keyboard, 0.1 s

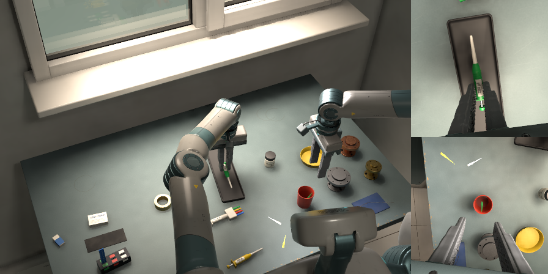R 349 1292 1125, 0 100 0, -26 0 97, 50. L 70 1441 1256, 0 100 1, -97 0 -23, 13. Camera 2231, 0 72 70, 100 0 0

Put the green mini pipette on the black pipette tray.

L> f5 x13
